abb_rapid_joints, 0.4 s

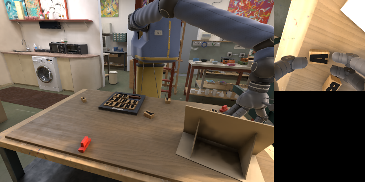R joints 95 -1 -126 52 -63 25 -113, 971 42 926, 0 -1 -100, -16 -99 1, 47, tips 0 -35 159, 15 34 161, -15 34 160. Torso joints 810. Base. Camera 1318 -523 1266, -90 23 -36, 24 97 3
MoveAbsJ [94.9,-1.2,-126.2,52.1,-63.0,24.9,-113.1], vmax, fine, tool0;
g_MoveTo 47.3;
Set_thumb [0.0,-35.5,158.8];
Set_index [15.2,34.4,160.7];
Set_middle [-15.2,34.2,160.3];
Set_torso [809.7];
Set_base [0.0,0.0,0.0];

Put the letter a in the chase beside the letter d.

MoveAbsJ [94.4,-1.4,-126.4,51.5,-62.7,24.9,-113.3], vmax, fine, tool0;
g_MoveTo 47.6;
Set_thumb [0.0,-35.7,158.8];
Set_index [15.2,34.5,160.6];
Set_middle [-15.2,34.4,160.2];
